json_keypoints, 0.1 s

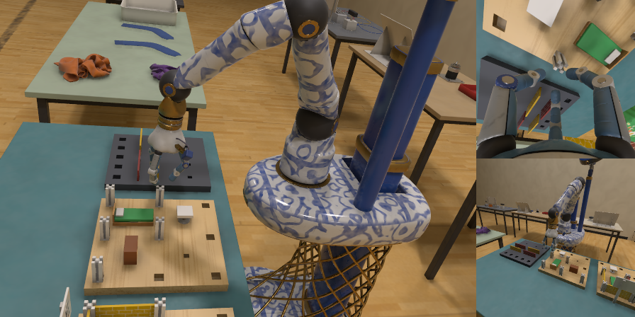R 460 32 83, 8 0 -100, 100 0 8, 39, tips 0 -27 146, 24 14 146, -24 14 146. Base. Camera 497 920 692, -22 -83 -51, -98 17 15
{"arm": {"points": [450.9, 31.7, 203.0, 430.8, 32.0, 81.1, 489.6, 32.1, 85.7], "thumb": [0.0, -26.7, 146.2], "index": [24.0, 13.6, 146.2], "middle": [-24.5, 14.0, 146.0]}, "base": [0.0, 0.0, 0.000]}

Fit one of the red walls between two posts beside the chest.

{"arm": {"points": [473.1, -11.8, 211.0, 450.2, -11.3, 89.7, 508.0, -11.2, 92.6], "thumb": [0.0, -26.3, 146.2], "index": [23.1, 13.2, 146.2], "middle": [-23.1, 13.9, 146.0]}, "base": [0.1, -0.2, 0.000]}
